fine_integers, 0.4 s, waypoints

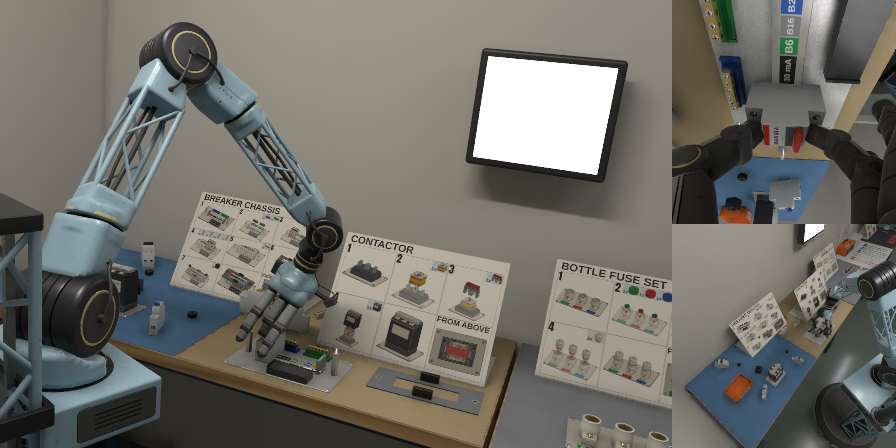R 584 44 78, -12 35 -93, -94 -35 -1, 38, tips 0 -31 175, 30 94 177, 0 30 177, -30 95 176. Base. Camera -426 -976 680, 74 63 -23, 66 -74 11
58377,4371,7778,-23647,16447,4451,3757,0,-3116,17487,3034,9440,17667,0,2971,17700,-3034,9479,17577,0,0,0

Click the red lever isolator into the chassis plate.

58396,4382,7717,-23673,16450,4435,3184,0,-3205,17481,3034,9430,17674,0,2930,17752,-3034,9489,17569,3,0,3
